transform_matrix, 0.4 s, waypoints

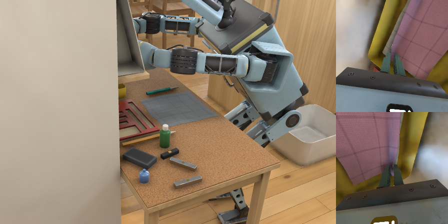R 777 -194 39, 58 -4 -81, 75 40 52, 10. L 730 9 39, 57 0 -82, -75 -39 -53, 11. Base. Camera 845 1503 796, -25 -83 -50, -96 26 4
right matrix: -0.300 0.754 0.584 0.777 0.916 0.399 -0.044 -0.194 -0.267 0.521 -0.811 0.039; gripper: 0.010
left matrix: 0.321 -0.754 0.573 0.730 -0.919 -0.394 -0.004 0.009 0.229 -0.526 -0.819 0.039; gripper: 0.011
base: 0.000 0.000 0.000

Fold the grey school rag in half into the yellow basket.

right matrix: -0.300 0.752 0.587 0.784 0.918 0.396 -0.038 -0.191 -0.261 0.527 -0.809 0.040; gripper: 0.032
left matrix: 0.324 -0.758 0.567 0.737 -0.919 -0.395 -0.003 0.011 0.227 -0.519 -0.824 0.040; gripper: 0.030
